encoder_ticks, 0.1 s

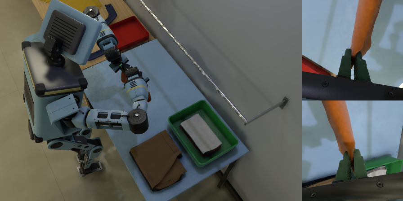R joints 115 38 -97 116 75 -76 -25, 483 -125 250, 32 9 -94, 91 25 33, 7. L joints 115 23 -97 118 75 -90 20, 432 63 246, 32 8 -94, -91 -24 -33, 7. Torso joints 467. Base. Camera 87 -1102 1730, 23 50 -84, 91 -42 -1
3355,2486,940,3371,2902,1184,1766,7,3358,2305,941,3387,2900,1029,2279,7,467,0,0,2048

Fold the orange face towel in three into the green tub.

3355,2485,940,3371,2900,1184,1767,5,3358,2305,941,3387,2899,1029,2279,5,467,13,-35,2037
